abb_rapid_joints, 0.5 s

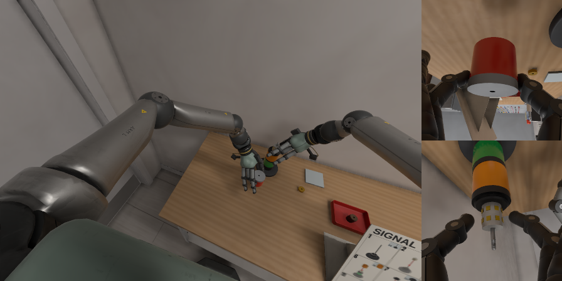R joints 75 35 -83 66 -56 11 -37, 700 -139 193, 21 52 -82, -92 39 1, 42, tips 0 -31 145, 23 92 138, 0 29 147, -23 91 138. L joints 84 11 -117 69 -37 30 -44, 554 -68 122, -20 -54 -82, 94 -35 1, 51, tips 0 37 145, 23 -79 145, 0 -32 146, -23 -79 145. Torso joints 911. Base. Camera 134 24 777, 64 21 -74, 31 -95 0
T_ROB_R: MoveAbsJ [75.2,34.5,-82.9,65.7,-56.5,11.0,-37.1], vmax, fine, tool0;
T_ROB_R: g_MoveTo 42.3;
T_ROB_R: Set_thumb [0.0,-31.1,144.6];
T_ROB_R: Set_index [23.0,92.2,137.6];
T_ROB_R: Set_middle [0.0,29.0,146.7];
T_ROB_R: Set_ring [-23.0,90.8,138.0];
T_ROB_L: MoveAbsJ [84.0,11.5,-116.6,68.7,-36.8,29.7,-43.7], vmax, fine, tool0;
T_ROB_L: g_MoveTo 50.9;
T_ROB_L: Set_thumb [0.0,37.1,144.7];
T_ROB_L: Set_index [23.0,-79.0,145.2];
T_ROB_L: Set_middle [0.0,-31.5,146.4];
T_ROB_L: Set_ring [-23.0,-79.0,145.2];
Set_torso [911.0];
Set_base [0.0,0.0,0.0];

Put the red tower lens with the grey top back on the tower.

T_ROB_R: MoveAbsJ [76.6,39.2,-88.2,68.5,-60.8,8.4,-44.9], vmax, fine, tool0;
T_ROB_R: g_MoveTo 47.6;
T_ROB_R: Set_thumb [0.0,-33.2,144.6];
T_ROB_R: Set_index [23.0,100.3,131.8];
T_ROB_R: Set_middle [0.0,31.6,146.7];
T_ROB_R: Set_ring [-23.0,102.6,129.5];
T_ROB_L: MoveAbsJ [90.0,15.3,-110.2,75.5,-39.8,24.3,-29.2], vmax, fine, tool0;
T_ROB_L: g_MoveTo 36.0;
T_ROB_L: Set_thumb [0.0,16.6,139.9];
T_ROB_L: Set_index [23.0,-79.3,144.8];
T_ROB_L: Set_middle [0.0,-0.5,136.4];
T_ROB_L: Set_ring [-23.0,-79.3,144.8];
Set_base [0.0,0.2,0.0];
